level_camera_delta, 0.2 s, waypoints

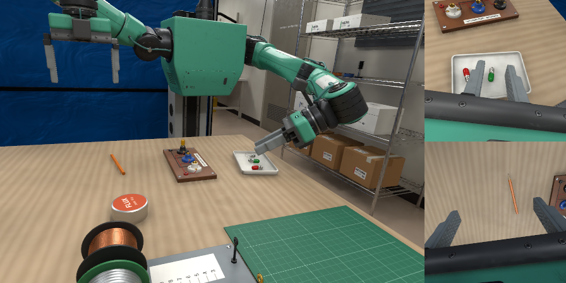R -275 52 584, 0 100 0, 90 0 43, 110. L 127 195 591, -81 57 14, 17 0 98, 31. Camera 241, 2 30 95, 100 -5 0

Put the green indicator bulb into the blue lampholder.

R500500500500500500500 L499504499500501499492
